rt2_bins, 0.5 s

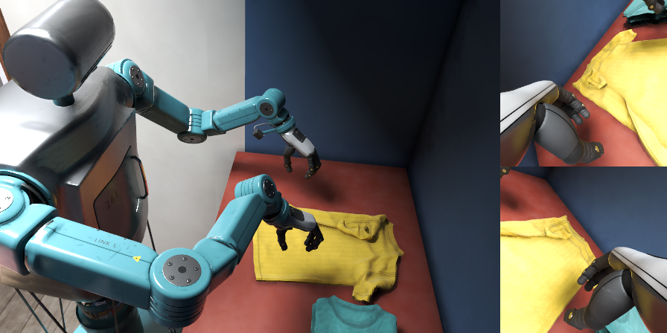R 543 38 122, 0 0 -100, 96 28 0, 42, tips 15 18 125, 21 75 125, 4 75 125. L 533 319 122, 0 0 -100, -96 27 0, 42, tips 15 -19 124, 21 -75 125, 4 -75 125. Base. Camera 523 -615 886, -11 77 -63, 99 15 1

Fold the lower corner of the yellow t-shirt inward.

0 128 128 128 128 128 128 143 128 128 128 128 128 128 128 128 128 110 123 127 128 128 110 144 128 128 128 128 129 128 128 128 128 128 128 128
